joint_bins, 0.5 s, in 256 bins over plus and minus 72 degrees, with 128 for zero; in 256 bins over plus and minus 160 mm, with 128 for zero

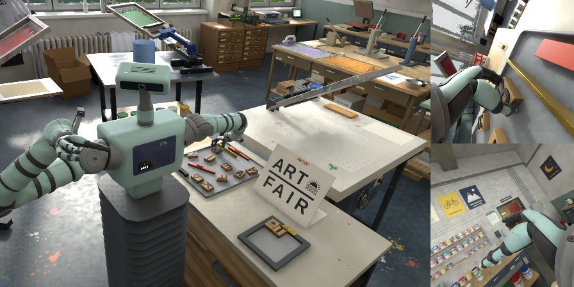R joints 30 82 29 132 66 -83 147, 394 -346 678, 88 48 3, 44 -82 35, 81, tips 13 -10 103, 18 89 104, 3 90 105. L joints -11 83 -120 53 -16 51 -113, -297 654 22, -9 -34 -94, 100 -4 -9, 56, tips 13 -5 105, 17 -73 106, 4 -74 105. Torso joints 359. Base. Camera 1043 -560 1083, -65 58 -49, 63 77 9

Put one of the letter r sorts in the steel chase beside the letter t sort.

128 128 128 128 128 128 128 255 128 128 128 128 128 128 128 128 128 129 131 128 132 127 126 128 126 128 127 128 128 131 128 128 130 128 128 128 128 128
